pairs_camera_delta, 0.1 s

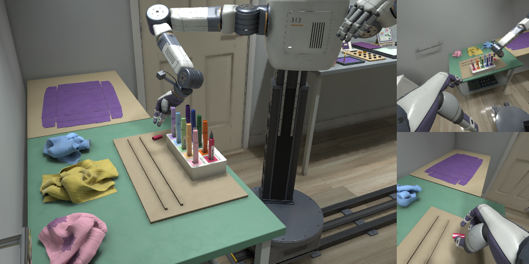R -156 -40 1357, -37 92 10, -42 -26 87, 15, tips 15 25 124, 16 68 126, 6 44 74, -10 40 66, -21 39 59. L 459 -298 1044, -13 69 71, 85 -29 45, 96, tips 15 12 123, 21 -106 124, 4 -106 125, -13 -107 122, -28 -104 102. Base. Camera 1456, 0 -89 -45

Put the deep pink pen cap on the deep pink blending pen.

R: position x=+1 y=+3 z=+2 rotation rx=+0.0 ry=-9.4 rz=+3.1 grip=+1 thumb thumb_x=+0 thumb_y=+0 thumb_z=+0 index index_x=+0 index_y=+0 index_z=+0 middle middle_x=+0 middle_y=+0 middle_z=+0 ring ring_x=+0 ring_y=+0 ring_z=+1 little little_x=+0 little_y=+0 little_z=+0 | base forward=+0 left=+0 turn_left=+0.0
